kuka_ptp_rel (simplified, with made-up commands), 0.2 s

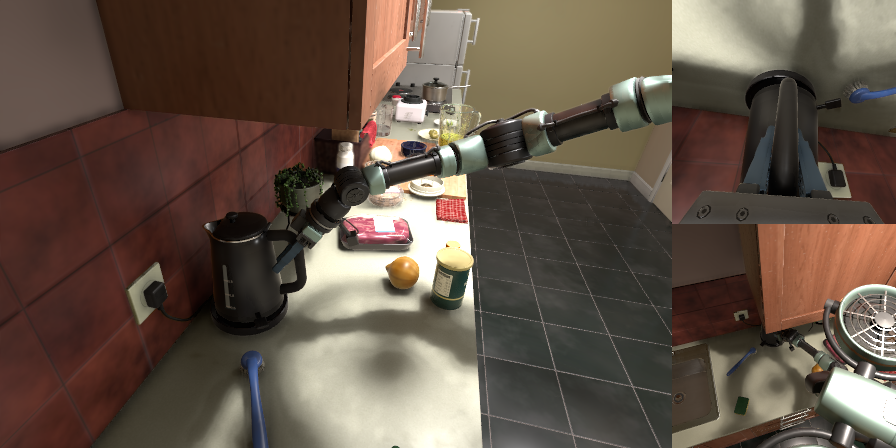R joints 75 57 -81 55 45 -42 24, 547 -442 1055, 51 -34 -79, 59 81 3, 24. Torso joints 862. Camera 793 209 1565, -44 -74 -51, -86 50 2

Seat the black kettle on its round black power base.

PTP_REL {A1 -0.60, A2 0.04, A3 0.21, A4 -1.17, A5 0.40, A6 0.54, A7 -0.38}
GRIP(0.0)
